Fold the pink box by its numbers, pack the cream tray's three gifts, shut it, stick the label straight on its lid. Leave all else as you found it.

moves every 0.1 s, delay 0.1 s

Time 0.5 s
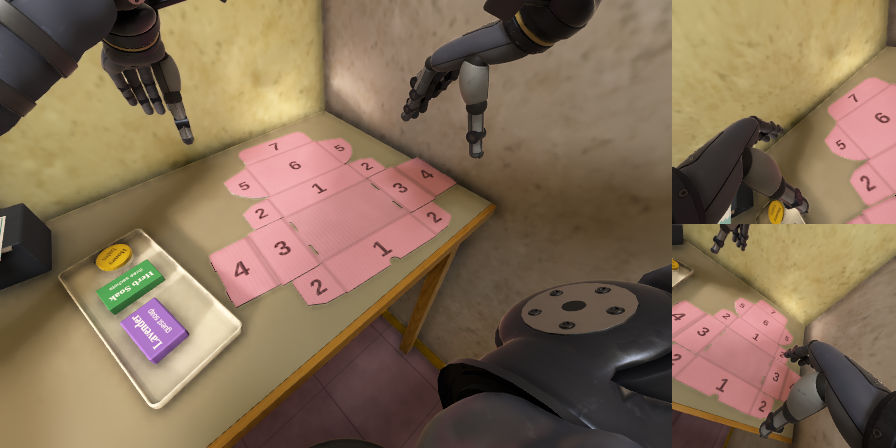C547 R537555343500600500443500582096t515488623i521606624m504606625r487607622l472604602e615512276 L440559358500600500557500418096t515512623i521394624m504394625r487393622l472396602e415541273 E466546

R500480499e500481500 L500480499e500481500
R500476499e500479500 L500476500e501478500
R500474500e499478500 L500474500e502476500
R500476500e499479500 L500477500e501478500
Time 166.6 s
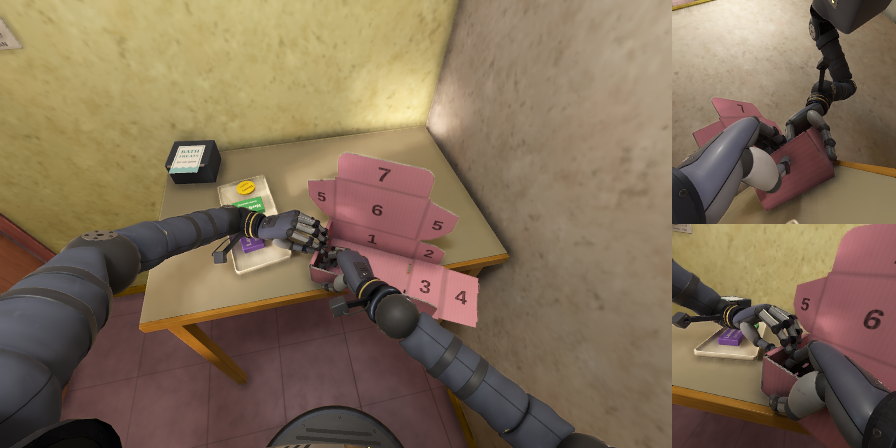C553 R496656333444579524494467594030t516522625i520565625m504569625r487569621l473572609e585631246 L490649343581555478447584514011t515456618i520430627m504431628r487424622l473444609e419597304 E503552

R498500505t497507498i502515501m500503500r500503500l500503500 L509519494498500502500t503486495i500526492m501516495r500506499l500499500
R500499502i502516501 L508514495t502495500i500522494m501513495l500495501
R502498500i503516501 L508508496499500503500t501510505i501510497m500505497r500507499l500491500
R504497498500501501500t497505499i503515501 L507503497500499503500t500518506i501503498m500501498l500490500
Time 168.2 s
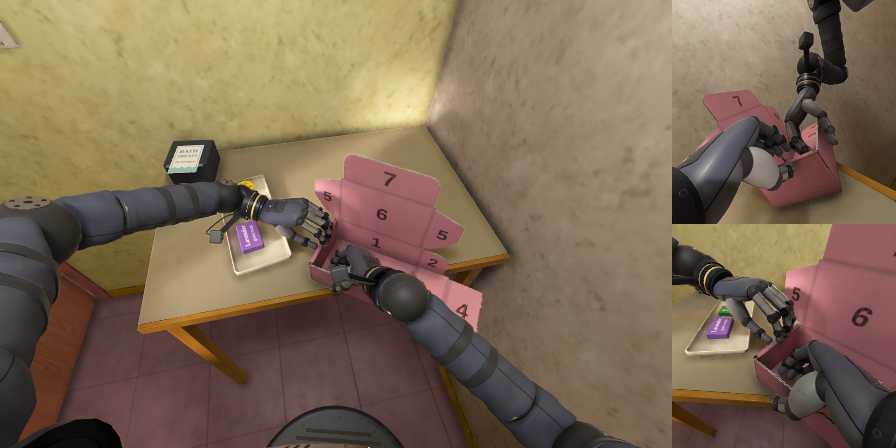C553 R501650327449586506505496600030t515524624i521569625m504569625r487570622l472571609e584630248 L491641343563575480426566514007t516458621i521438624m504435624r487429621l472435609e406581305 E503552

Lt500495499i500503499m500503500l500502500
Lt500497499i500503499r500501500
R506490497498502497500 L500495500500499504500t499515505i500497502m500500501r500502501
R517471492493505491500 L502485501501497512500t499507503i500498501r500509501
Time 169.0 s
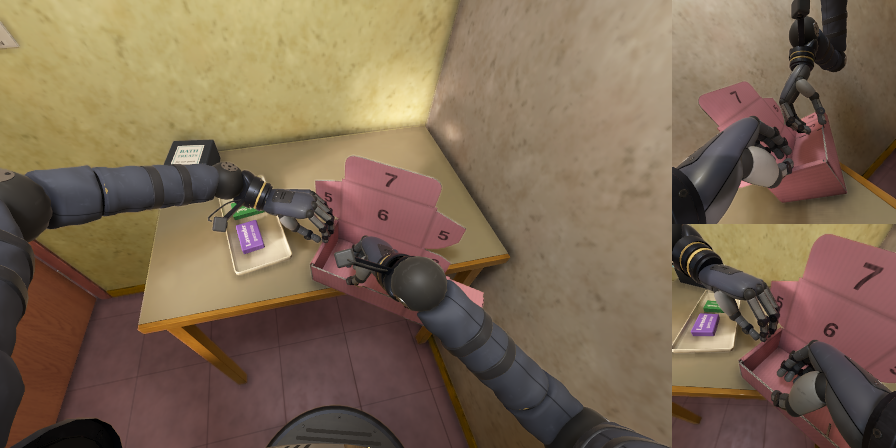C553 R512639324462592504510500599019t515530624i521564625m504565625r487564622l472566609e588628253 L494636343547587485413548510006t516460622i521439624m505438625r487439622l472437609e403569307 E503552

R540503504505496497500t500500501i500497500m500496500e540482486 L542505492501491515500t501489496i499507498
R528503503504498498500t500498502i500498501m500496501e528487488 L539511493502492513500t499511503i500496502m500500501
R514502501502499499500t501506498i500496499m500498499 L528521495501494510500
R505500501t502520493i500489497m500495498 L514534497501496505500
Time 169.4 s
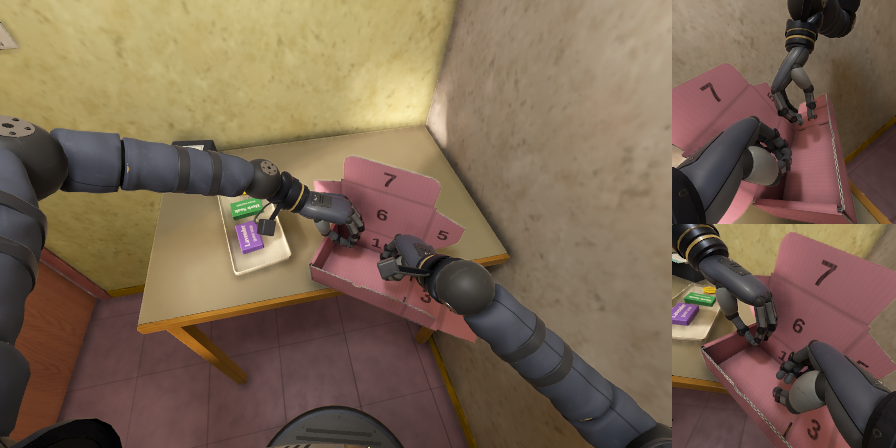C553 R528639326467594510505491599010t515535624i521559625m504560625r487559622l472561609e603621247 L510639340526596492403526498004t515460622i521441625m504440625r487438622l472437609e417557316 E503552

Rt500503499i500498499m500499499 L504538499i500499500
Rt500505499i500498499m500498500 L500531500500500500500
Rt499491503i500504501m500501501 L500518500
R500500499m500501501 L501507499
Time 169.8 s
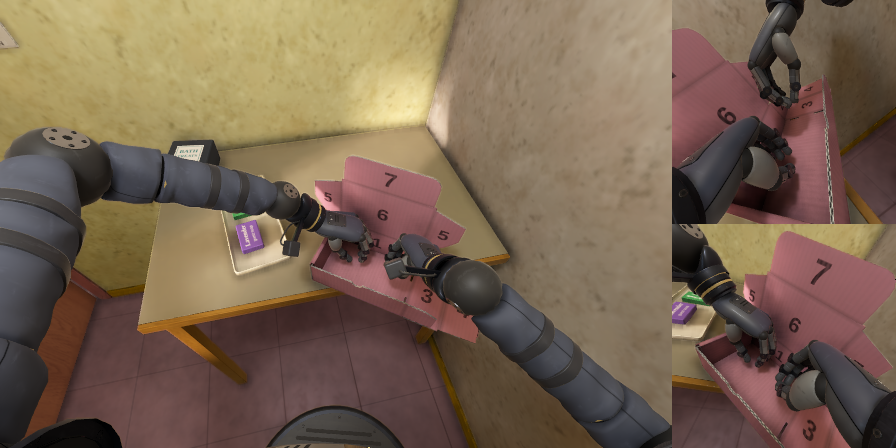C553 R530639326468594510505491599000t516543622i521555624m504557624r487559622l472561609e604620247 L512654340523597492403523496012t515467624i521439625m504440625r487438622l472437609e422566316 E503552

Ri500503501m500501501
hold
L499500500
hold
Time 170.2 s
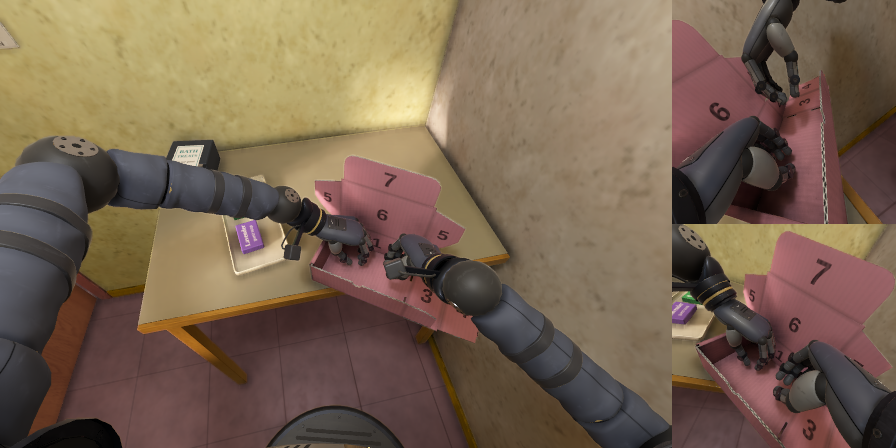C553 R529639326468594510505491599008t515535624i521559625m504559625r487559622l472561609e604621247 L512654340523597492403523496012t515467624i521439625m504440625r487438622l472437609e421566316 E503552

hold
Re487510490
Re474519481
Re467522479
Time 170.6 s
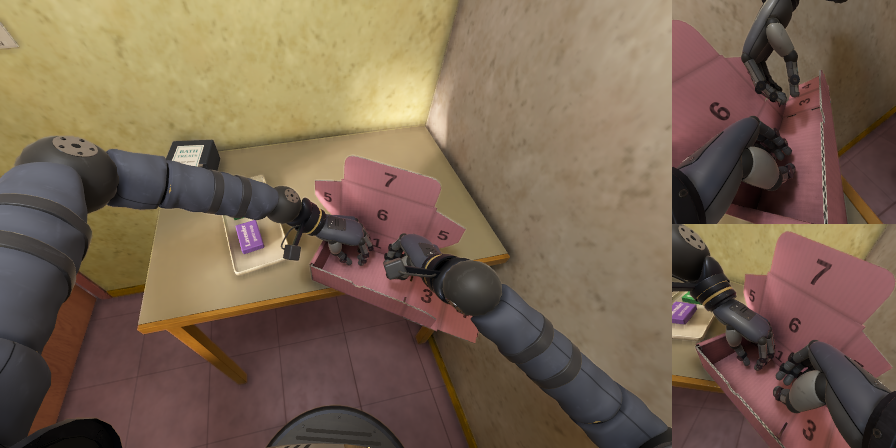C553 R529639326467594510505491599008t515535624i521559625m504559625r487559622l472561609e598625243 L512655340523597492403523496012t515467624i521439625m504440625r487438622l472437609e421567316 E503552

Re464520480
Re461518480
Re459515481
R500501500e457513483
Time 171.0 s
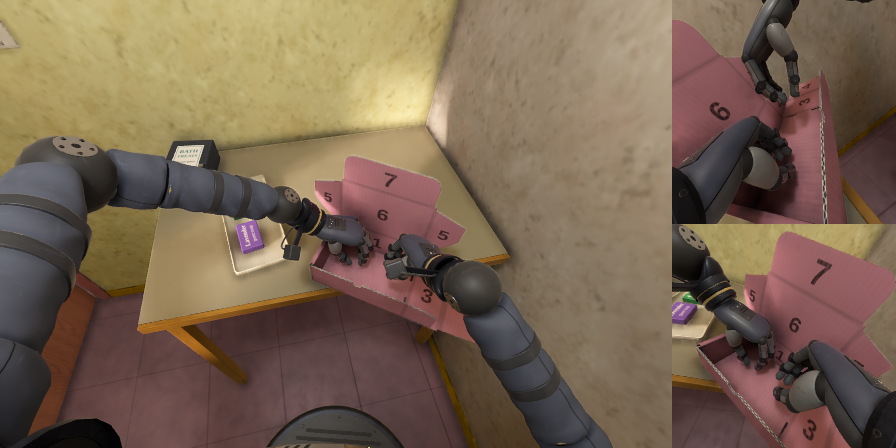C553 R529639326467594510505491599008t515535624i521559625m504559625r487559622l472561609e582632235 L512654340523597492403523496012t515467624i521439625m504440625r487438622l472437609e421566316 E503552

Re464509487 L500500500
hold
R500500500
hold
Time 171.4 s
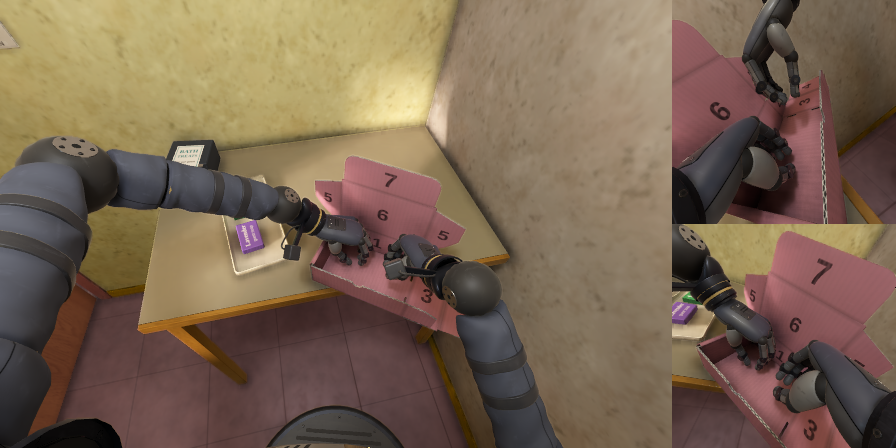C553 R529639326467594510505491599008t515535624i521559625m504559625r487559622l472561609e573635232 L512655340523597492403523496012t515467624i521439625m504440625r487438622l472437609e422567316 E503552

hold
hold
R519506497501500500500 L502503498500505500500
R539512495502500499500 L505508496500509500500
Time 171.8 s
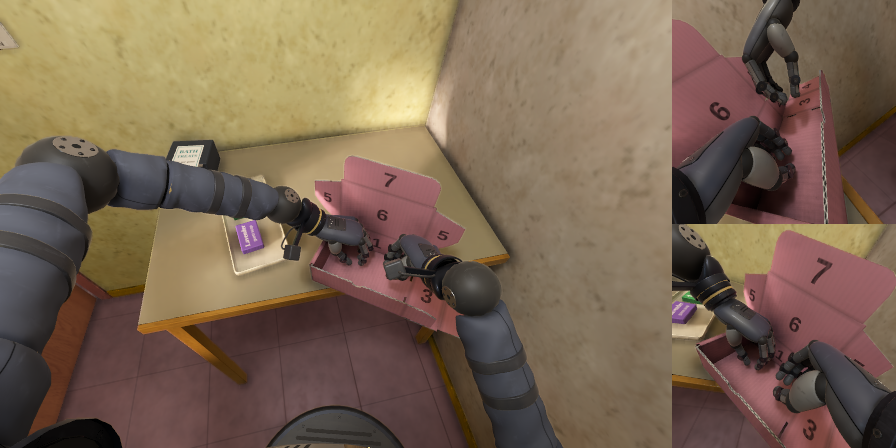C553 R530639326467594510505491599008t515535624i521559625m504559625r487559622l472561609e576634230 L512655340523597492403523497012t515467624i521439625m504440625r487438622l472437609e422567316 E503552

R548514494503500500500 L506511497500507500500
R548514494503499500500 L503512498500503500500
R547513497503498501500 L500511499500501500500
R546511501504496503500e537481482 L499512499
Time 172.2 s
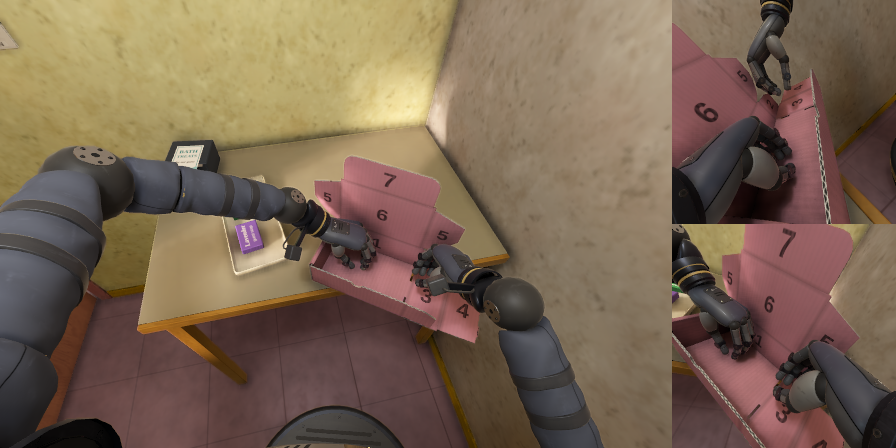C553 R550645324468594514504487599008t515535624i521559625m504559625r487559622l472561609e591628220 L514658339522597490403523505009t515464623i521439625m504440625r487438622l472437609e425571317 E503552

R546509508505494505500e538479490 L500512500t499505502
R544508516506493506500 L501511499t498508503
R536506526506494505500 Lt498511503
R525504536505496504500 Lt497513504
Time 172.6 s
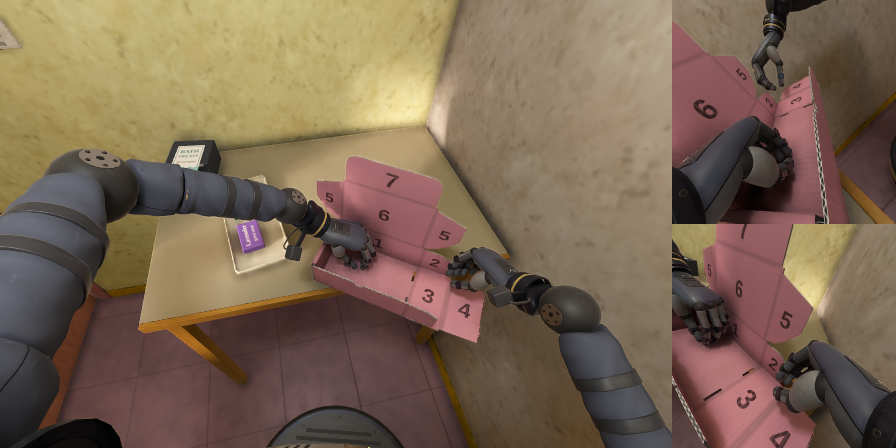C553 R569649329460590518496479598008t515535624i521559625m504559625r487559622l472561609e607619220 L514659340522597490403523505005t517459622i521439625m504440625r487438622l472437609e426571317 E503552

R509503542503496504500 Lt497514504
R496504543503497503500 Lt496515504
R487506538503497503500 Lt496517504
R484507528504496503500 Lt495518504
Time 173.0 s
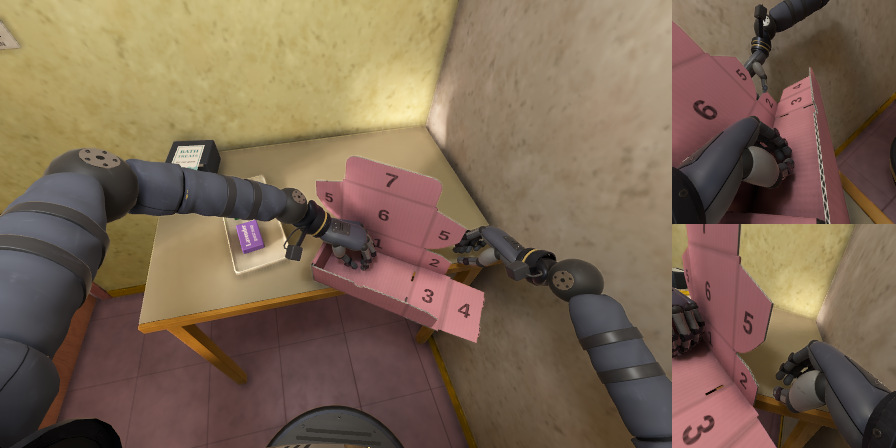C553 R571650346454586521492473596008t515535624i521559625m504559625r487559622l472561609e607620236 L514659340522597490403523505006t517460622i521439625m504440625r487438622l472437609e426571317 E503552

R488506506506494504500 Lt495519504
R492506483508492505500 Lt495520504
R492506466509492505500 Lt495522504
R487506460509494504500 Lt494523504
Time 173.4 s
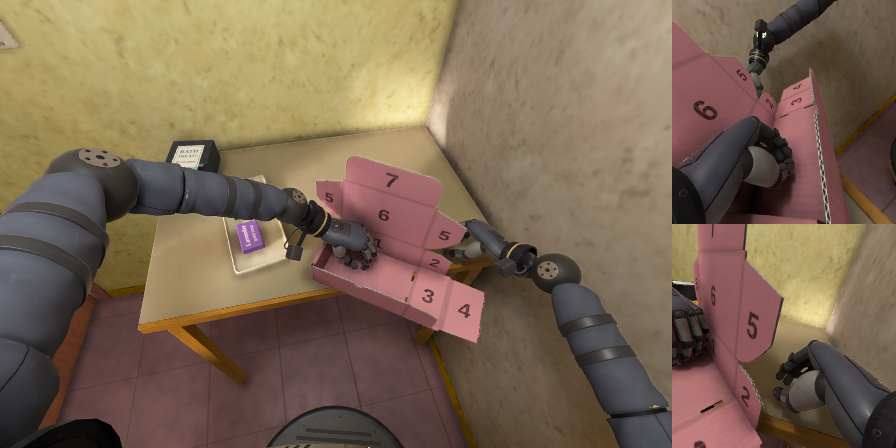C553 R566652347448582523485465593008t515535624i521559625m504559625r487559622l472561609e606621235 L514658339523597490403523505006t517461623i521439625m504440625r487438622l472437609e426571317 E503552

R478505462508497502500 Lt494523504
R470505468506499500500 Lt494524503
R464505481505502500500e477509475 Lt494524503
R461504494505504500500i500499500e470514485 Lt494525503
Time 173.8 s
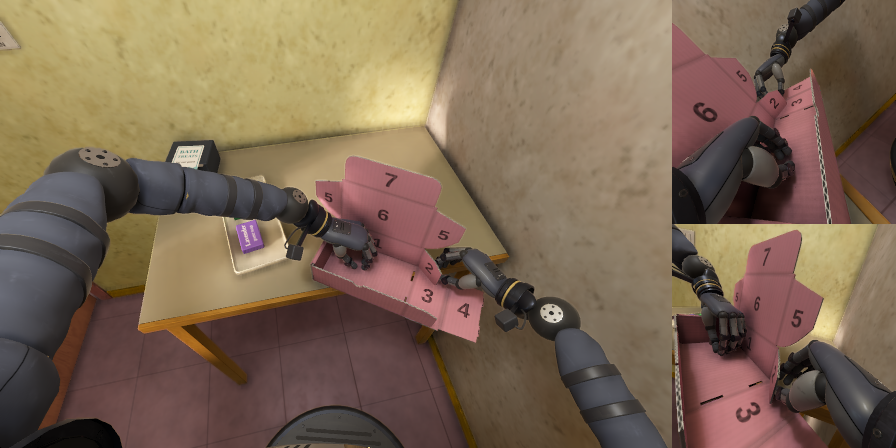C553 R556654330444577531482453586008t515536624i521559625m504559625r487559622l472561609e599623217 L515658340523597490403523505009t516463624i521439625m504440625r487438622l472437609e426571317 E503552

R462501505507505499500e469515495
R466500512509504497500e470514501 Lt494526503
R472499516510504495500
R477498517510504493500 Lt494527502
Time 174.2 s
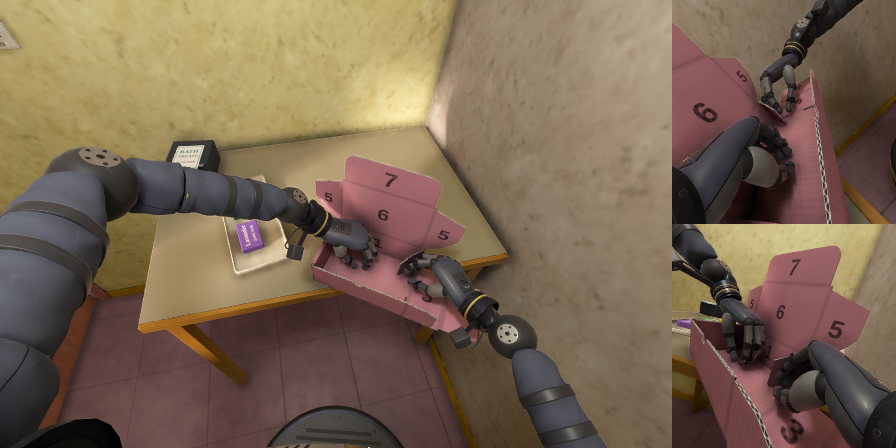C553 R541654332449574544487443581008t515535624i521558625m504558625r487558621l472561609e586629216 L515658340523597490403523505009t515464624i521439625m504440625r487438622l472437609e426571317 E503552

R484498514508503492500
R491498511505502493500r500503501 Lt495527502
R496499508l500502500
R499500505500500499500
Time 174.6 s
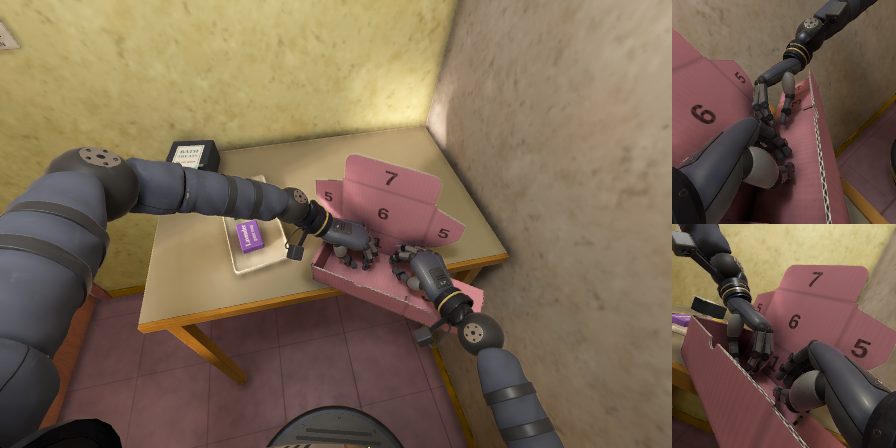C553 R535653336458573554484436575008t515535624i521558625m504558625r488558621l473559609e577632217 L515658340523597490403523505010t515465624i521439625m504440625r487438622l472437609e426571317 E503552

Rl499503500 Lt496527502
hold
R502502501498499500500
R507504491492498502500l498503501 Lt496527503
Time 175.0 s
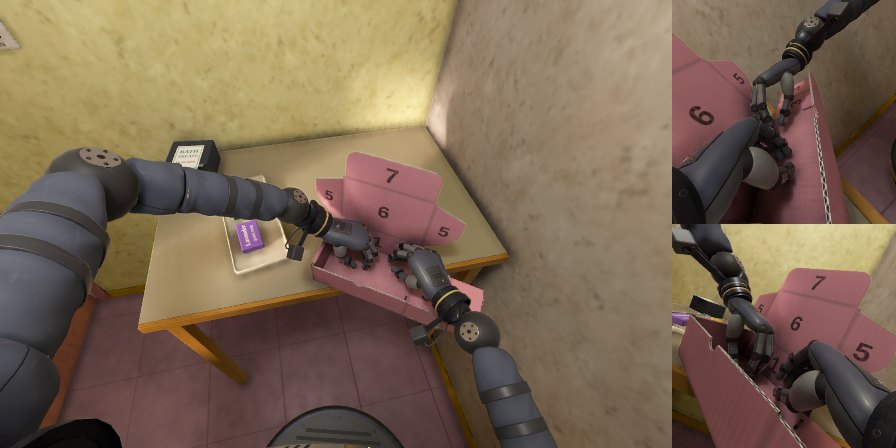C553 R535653337458573554485436575008t515535624i521558625m504558625r488559622l473560609e577632216 L515658340523597490403523505011t515465623i521439625m504440625r487438622l472437609e426571317 E503552

R513506479486496503500r500502500 Lt497527503
R518505473483495504500r500501500
R522502472484495504500l501499500
R527497471487495503500r500499500
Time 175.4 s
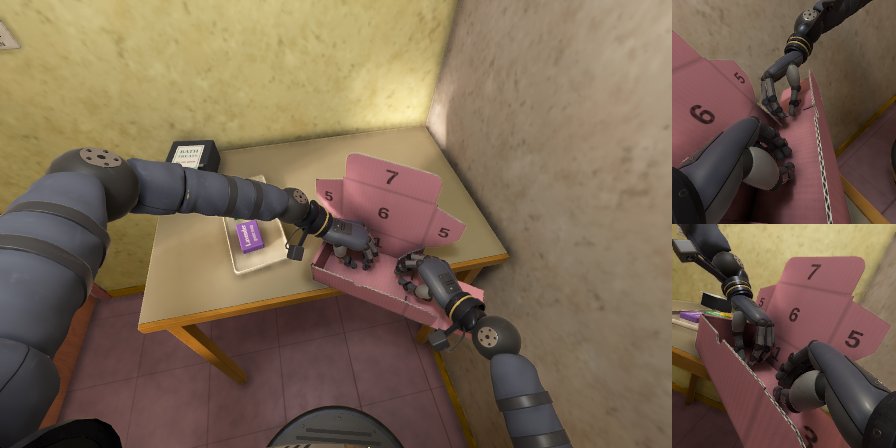C553 R541654326452580536483451585008t515535624i521558625m504558625r488560622l472563610e583629210 L515658340523597490403523505011t515465623i521439625m504440625r487438622l472437609e426571317 E503552

R531493470491496502500
R534492469494499501500r500499500e528476472 Lt496527504
R533493467496502501500e518475466
R526495465498504501500e508475461
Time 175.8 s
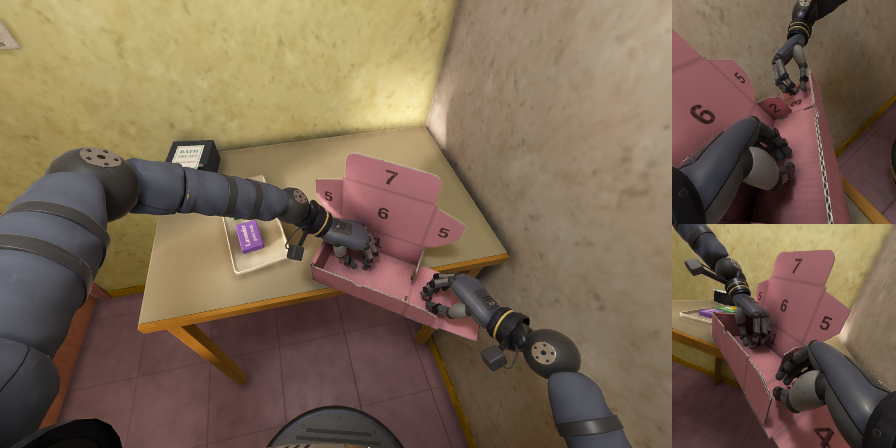C553 R554652312449582525481461590008t515535624i521558625m504558625r488559622l473562610e595619199 L515658340523597490403523505011t516465624i521439625m504440625r487438622l472437609e426571317 E503552

R515498464500506501500e498475457
R500500462500506500500e487476456
R486502462500504500500e478478459
R474505474500503500500 Lt496527502
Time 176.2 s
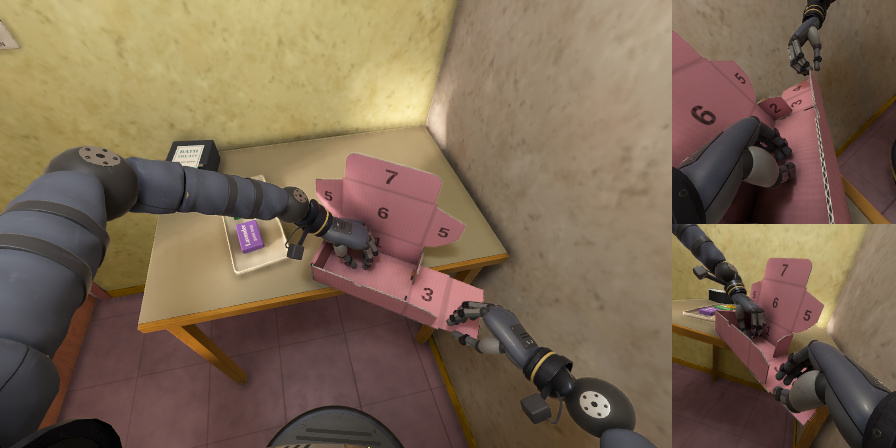C553 R559650295451582529489461592008t515535624i521558625m504558625r488559622l473562610e590608180 L515657340523597490403523505011t515465624i521439625m504440625r487438622l472437609e425571317 E503552

R469507490
R474506510
R485504526
R498500535 Lt497528502
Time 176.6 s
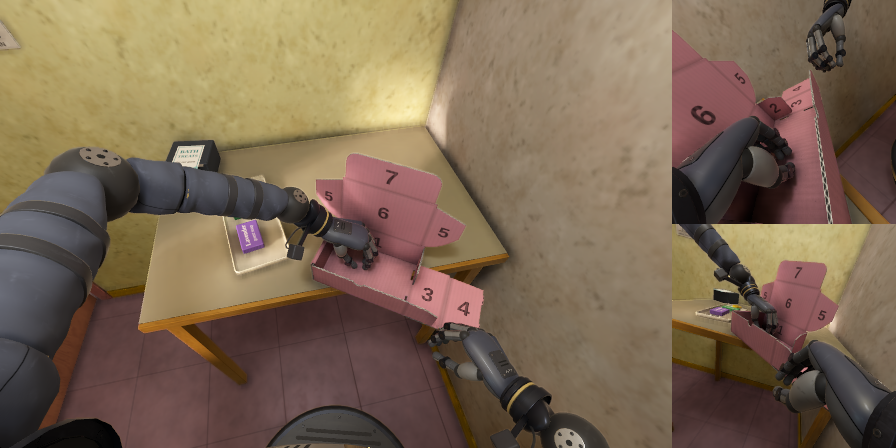C553 R548653293451582530491461592008t515535624i521558625m504558625r488559622l473562610e581613181 L515658340523597490403523505010t515465624i521439625m504440625r487438622l472437609e426571317 E503552

R507497538e497526533
R503494539 Lt497528501
R493493537
R486494530501496497500
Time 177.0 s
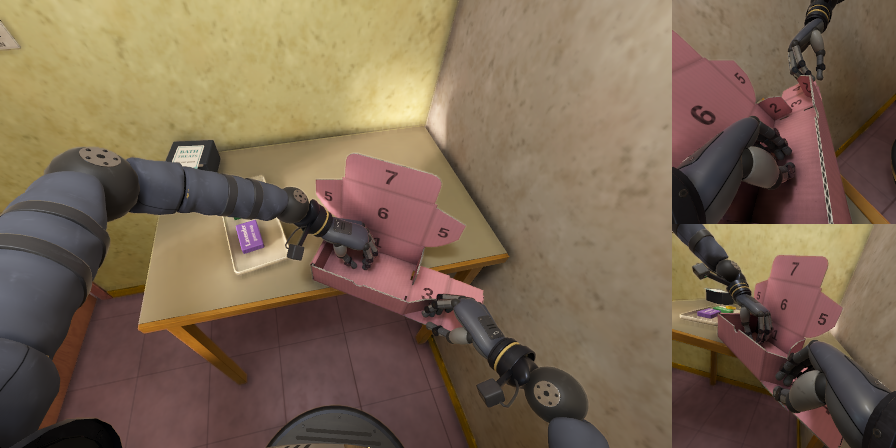C553 R548651308451582530491461592008t515535624i521558625m504557625r488559622l473562610e578624196 L515658340522597490403523505011t515466623i521439625m504440625r487438622l472437609e425571317 E503552

R483496522502492495500m500502501
R484498515502488493500m500501500 Lt497527504
R486499511502485491500i500503501
R487499509503483491500 Lt497526504
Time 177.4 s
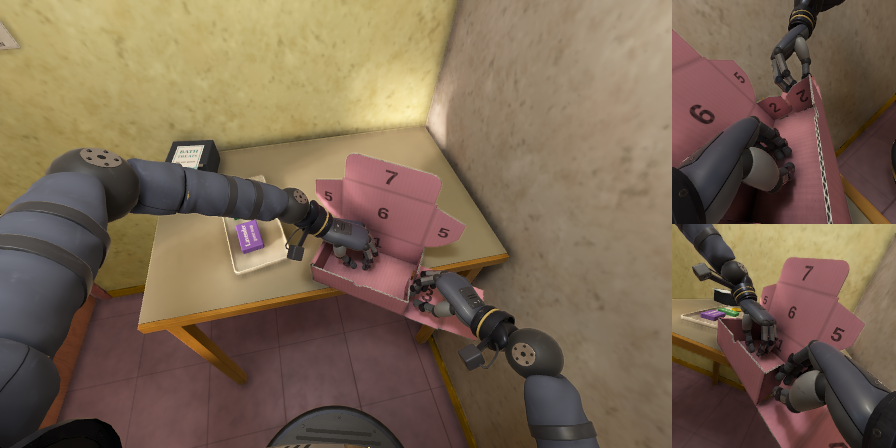C553 R542649316454585525475460588007t515535624i521556625m504559625r488559622l473562610e583628208 L515658340523597490403523505011t515466623i521439625m504440625r487438622l472437609e426571317 E503552

R487500507503483491500i501504501
R486500505503483492500e517500526
R486500504502482493500e515500526
R488500503502482495500
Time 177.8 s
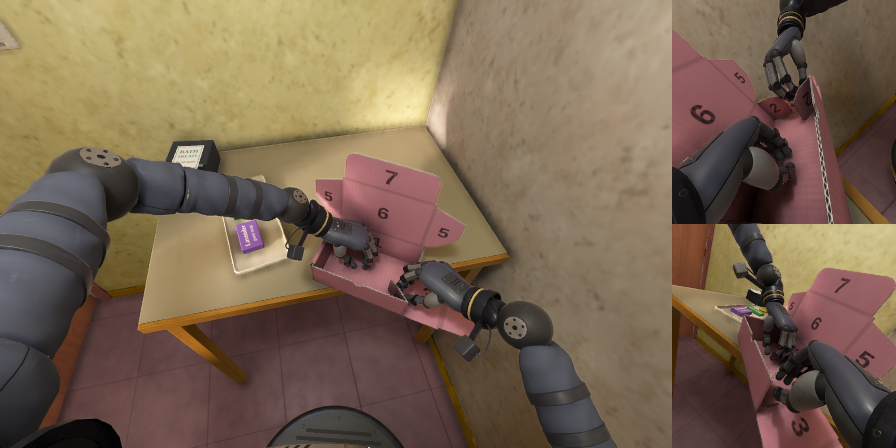C553 R536649318460590518448461576009t515535624i521558625m504559625r488559622l473561610e592628219 L515658340523597490403523505011t516465623i521439625m504440625r487438622l472437609e426571317 E503552

R489501501502482497500i500502501
R490501499502482498500 Lt496526503
R493500499502482499500
R496498500501486500500
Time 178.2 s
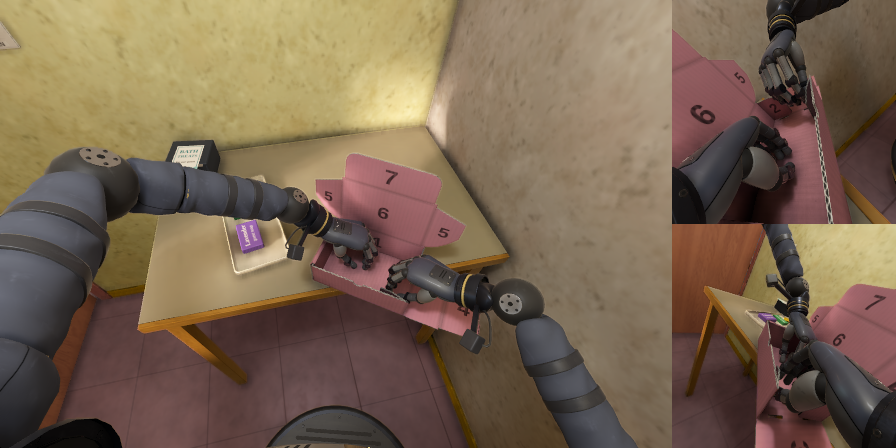C553 R532649317460591511428462558009t515535624i521559626m504559625r488559622l473561610e598626229 L515658340523597490403523505011t516465623i521439625m504440625r487438622l472437609e426571317 E503552

R499494501500491500500
R504484504
R510476505500500501500
R513477501500506503500i500499499
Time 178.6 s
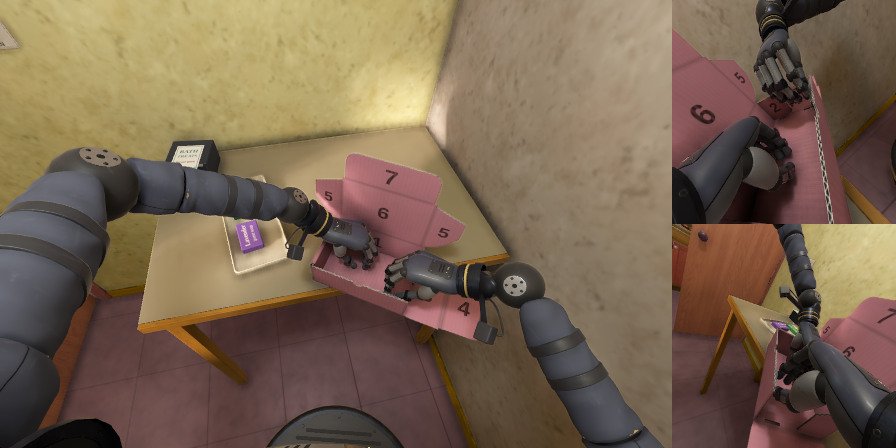C553 R533644318459591507422461549009t515535624i521560626m504559625r488559622l473561610e602624233 L515658340523597490403523505011t515465623i521439625m504440625r487438622l472437609e426571317 E503552

R512484495499510505500 Lt496526504
R509493488499514506500e496500464
R508499484499516507500i500499500e489500453
R507502481499517508500e485498449
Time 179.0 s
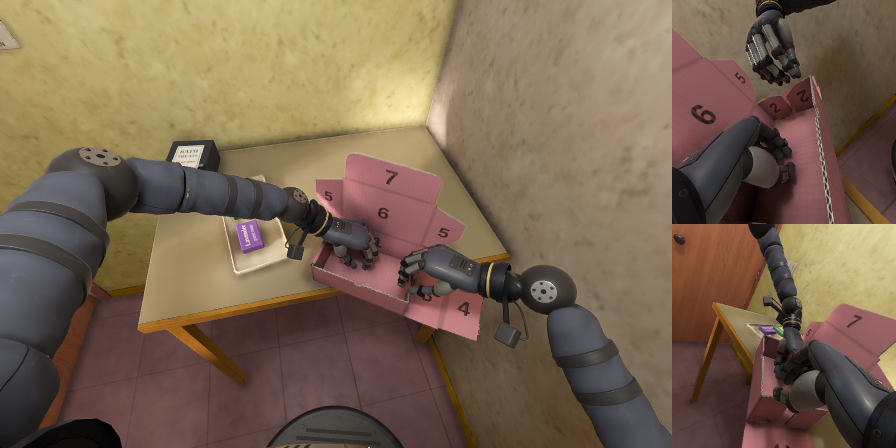C553 R538638314454588513434456561009t515535624i521559625m504559625r488559622l473561610e601623220 L515658340523597490403523505010t516465625i521439625m504440625r487438622l472437609e426571317 E503552

R507503482499518508500 Lt496527502
R506502482499518508500
R506502482499516508500
R506505483499513510500 Lt496527501
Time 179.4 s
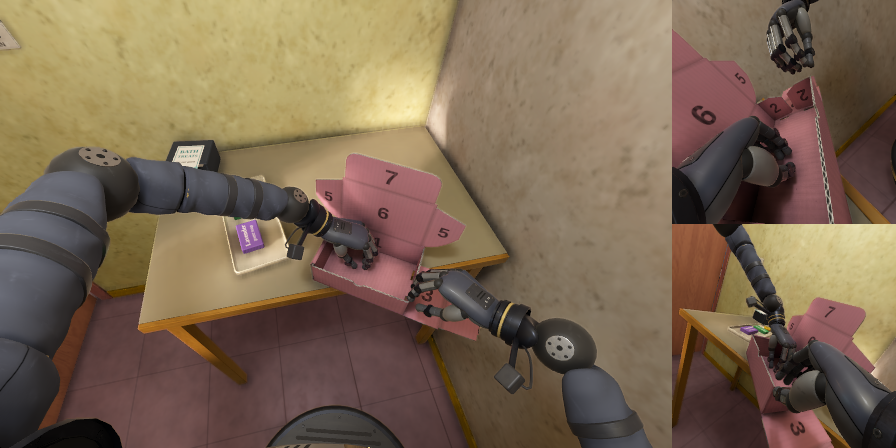C553 R541638306449582525458450576009t515535624i521558625m504559625r488559622l473561610e592620198 L515658340523597490403523505010t515465625i521439625m504440625r487438622l472437609e426571317 E503552

R506509484499510512500
R507515486499504514500
R507520487499499517500
R508522488500496518500
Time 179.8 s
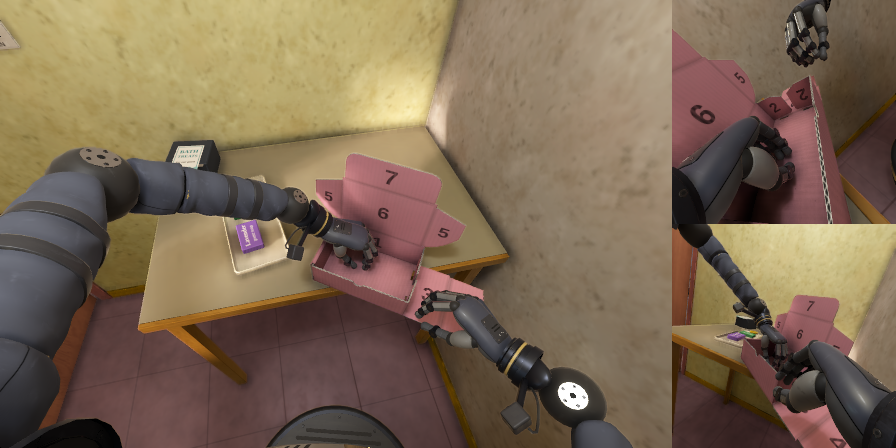C553 R544642299437571530477445580009t515535624i521558625m504559625r488559622l473561610e588616188 L515658340523597490403523505011t515465623i521439625m504440625r487438622l472437609e426571317 E503552

R507521488500496519500
R507520489500496519500
R506519489500496517500
R505516492500496513500
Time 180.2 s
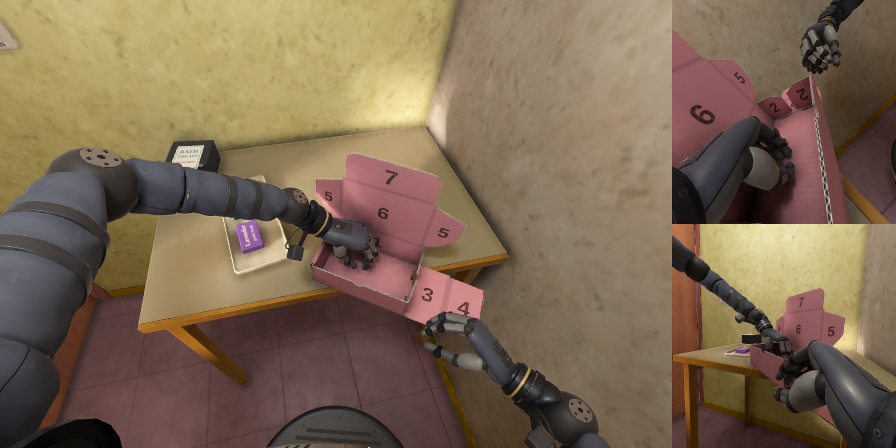C553 R546650293418551526489440579009t515535624i521558625m504559625r488559622l473561610e581620189 L515658340523597490403523505011t515465623i521439625m504440625r487438622l472437609e426571317 E503552

R503511495500497509500
R501506498500499505500
hold
R499500502 Lt497527504
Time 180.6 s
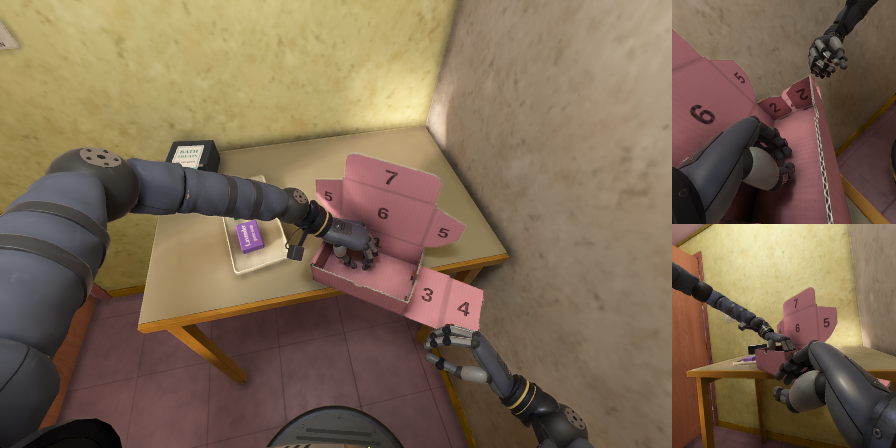C553 R547654290412540524494438578009t515535624i521558625m504559625r488559622l473561610e579621191 L515658340523597490403523505011t515465623i521439625m504440625r487438622l472437609e426571317 E503552

hold
hold
hold
R499501503
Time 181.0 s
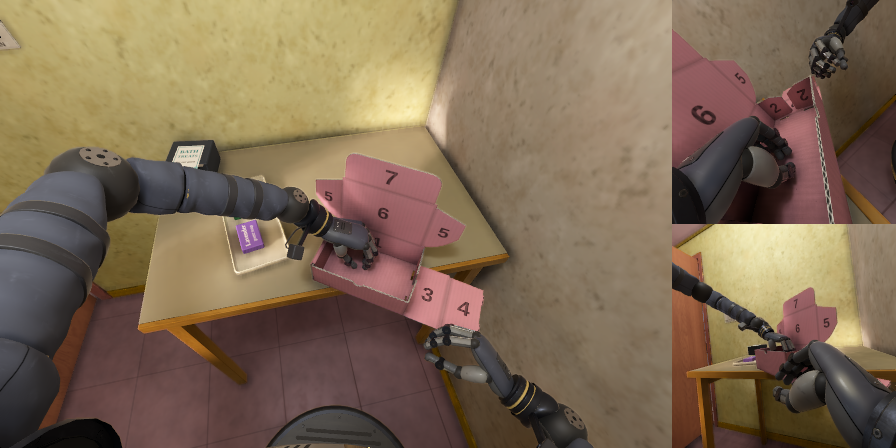C553 R547654290412541524493438579009t515535624i521558625m504559625r488559622l473561610e579621191 L515658340523597490403523505011t516465624i521439625m504440625r487438622l472437609e426571317 E503552

Lt496527502
hold
R500501502
hold
Lt496527502
R499506501499503503500
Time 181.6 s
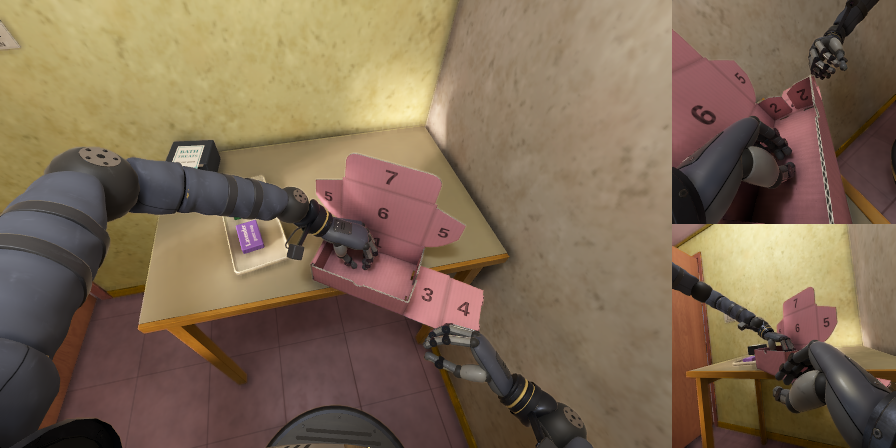C553 R547654290412541524493439579009t515535624i521558625m504559625r488559622l473561610e579621191 L515658340523597490403523505011t515465624i521439625m504440625r487438622l472437609e426571317 E503552

R499517500497508509500
R498524499496511513500e483505500 Lt496527502
R498526499496512513500e483505501
R498527499496513513500e477506504 Lt496527502
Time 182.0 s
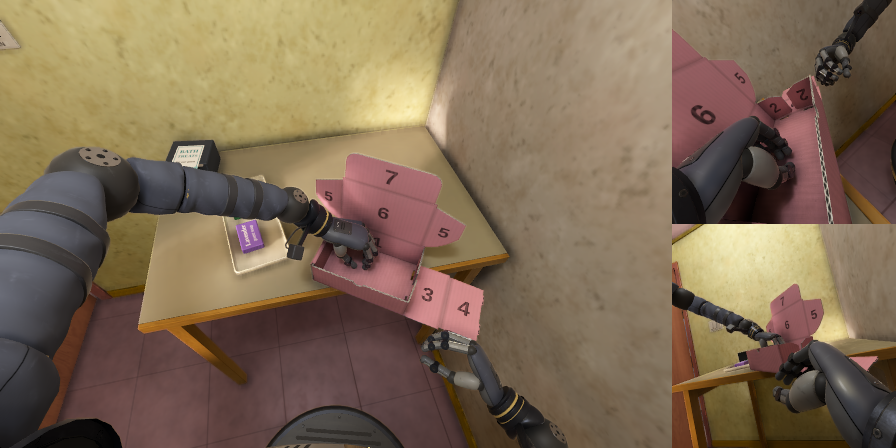C553 R547662290411528535514443581009t515535624i521558625m504559625r488559622l473561610e572623191 L515658340523597490403523505011t515465624i521439625m504440625r487438622l472437609e426571317 E503552

R498526500496513513500
R500522507497511512500
R504516519498508510500
R508510531498506507500
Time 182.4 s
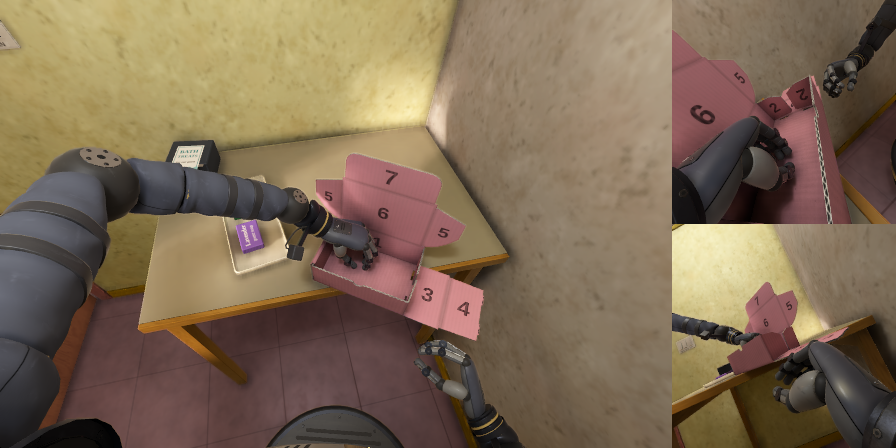C553 R548671294414513549537451579009t515535624i521558625m504559625r488559622l473561610e563628197 L515658340523597490403523505011t515465623i521439625m504440625r487438622l472437609e426571317 E503552

R511505539498504505500
R511496536499503503500 Lt497527503
R508484526e507503508
R504475515501499499500e510498495
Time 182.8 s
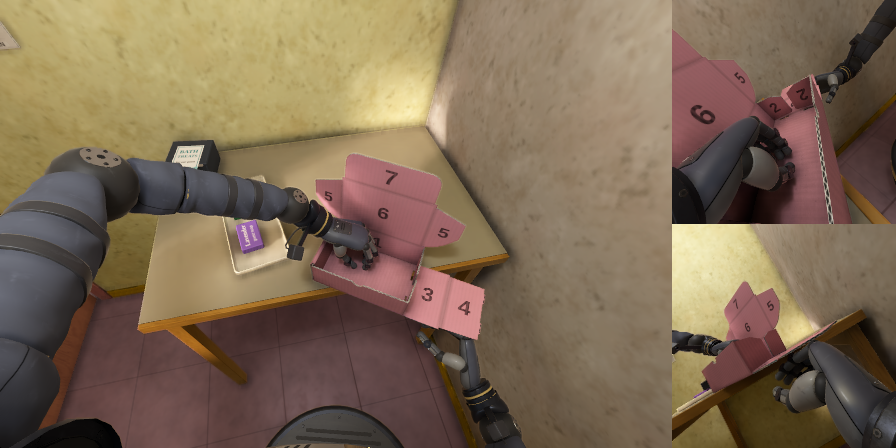C553 R551670306415509553543454578009t515535624i521558625m504559625r488559622l473561610e563631205 L515658339523597490403523505011t516465623i521439625m504440625r487438622l472437609e426571317 E503552

R502469507503495496500
R501469504505494492500t500496500i500506500m500504500r500504500l500504500
R500473504507494489500i500507500
R498479505509496487500i500509501
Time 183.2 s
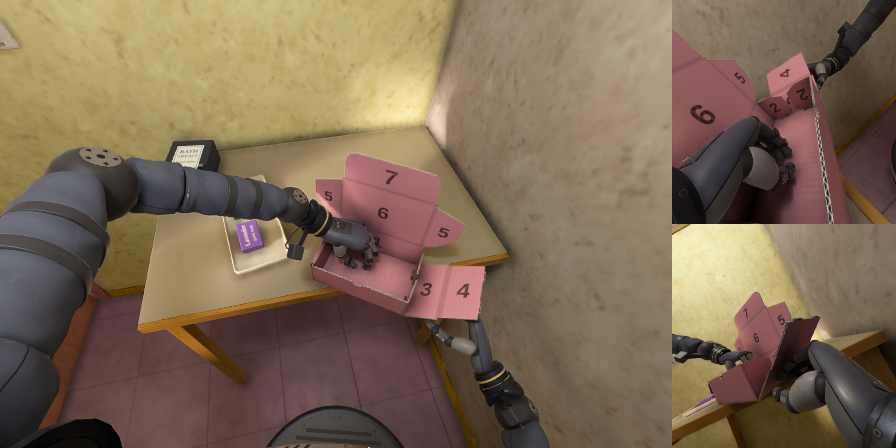C553 R552656309413515547532445577014t515532624i521559624m504562625r488562622l473565610e570629203 L515658340523597490403523505011t516465623i521439625m504440625r487438622l472437609e426571317 E503552

R496485506511500486500
R494489508512502486500t500492500i500514501m500507500r500508500l500507500
R493490510512502486500i500514501r500507500
R493489512511501486500i500513500 Lt496527503
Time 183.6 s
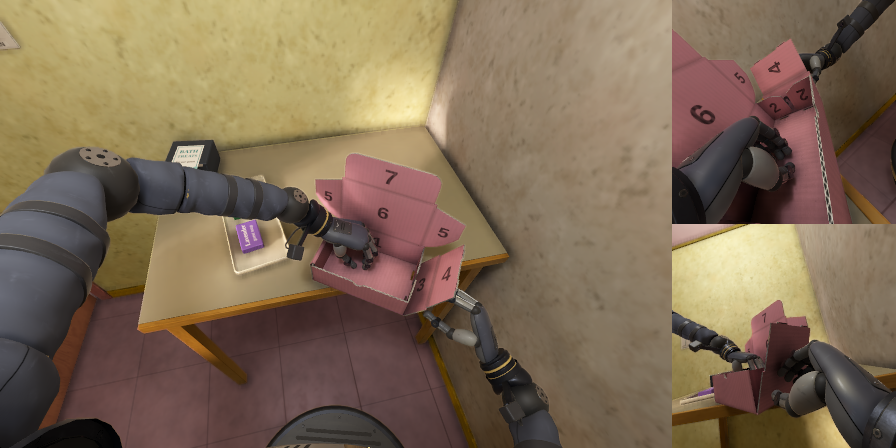C553 R551651312418524551519427565029t514526624i521571625m504568625r488569622l473571610e569630204 L515658340523597490403523505011t515465623i521439625m504440625r487438622l472437609e426571317 E503552

R491488514510498485500e510501507
R490487515509496484500e523499508
R490486516508496484500i501502501e524498509
R490488515507495484500t501493500i501508500m500508500r500508500l500508500e521499512
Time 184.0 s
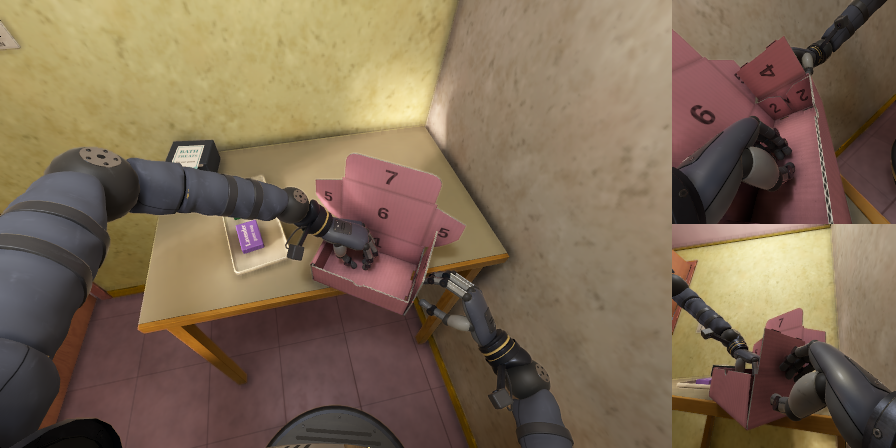C553 R547645318422535552498416554034t514524624i521576625m504570625r488570622l473572610e575630207 L515658340523597490403523505011t515466623i521439625m504440625r487438622l472437609e426571317 E503552

R491491512506492485500
R492493511505489486500
R493495509504487487500i500504501
R494496508503486488500i500501501 Lt497526503
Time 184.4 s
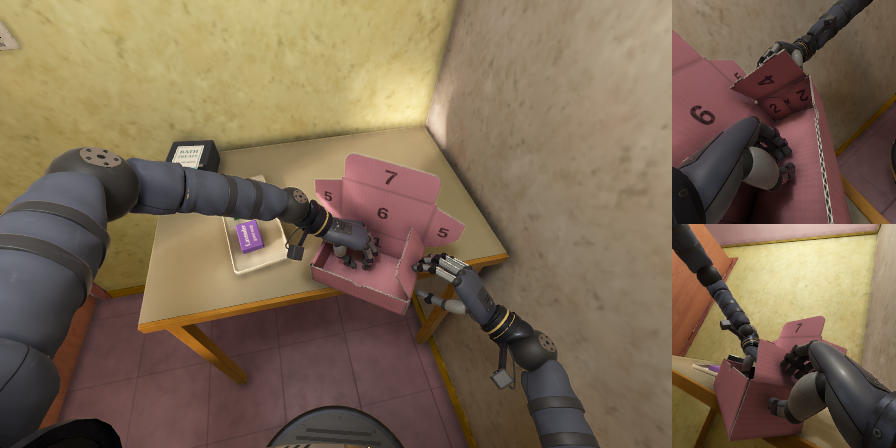C553 R544642321424547545473414544048t515517624i521584625m504576624r488578622l473580610e585629215 L515658340523597490403523505011t515466623i521439625m504440625r487438622l472437609e426571317 E503552

R493497507502486488500i500498501m500502501
R494498506502488489500i500495500
R495499505501491492500i500494500m500503502
R496501504500494495500
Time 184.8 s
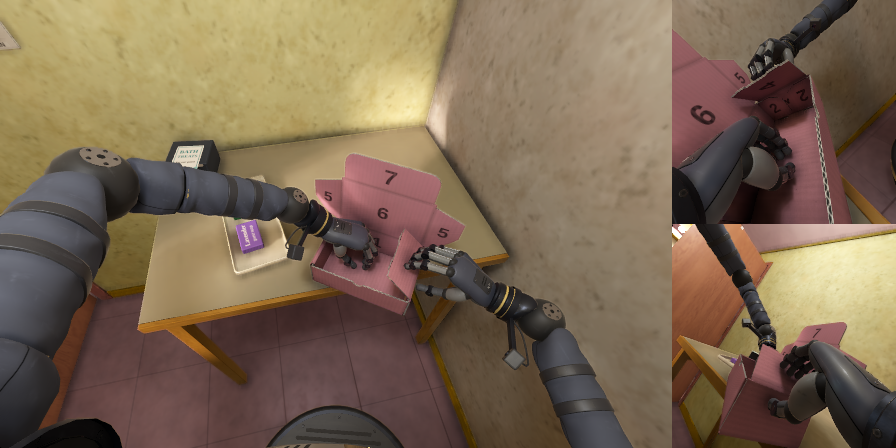C553 R543641323425557534454418535046t515517624i521579626m504576625r488578622l473580610e594627224 L515658340522597490403523505011t515466623i521439625m504440625r487438622l472437609e426571317 E503552

Rm500503502
hold
Lt496526503
hold
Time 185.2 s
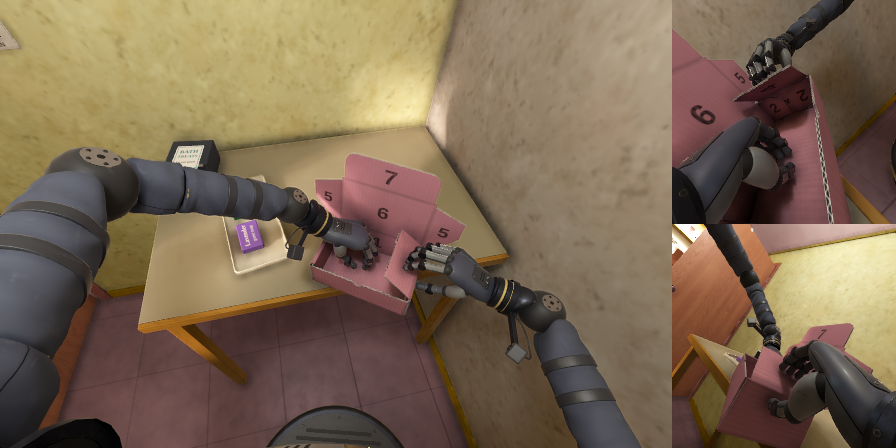C553 R542641323425558532451419533046t515517624i521577626m504577626r488578622l473580610e595627225 L515658340523597490403523505011t515466624i521439625m504440625r487438622l472437609e426571317 E503552

R498502503498500496500m501502500
R496503504496499489500
R494503506495497484500
R494504506494497482500m500501500
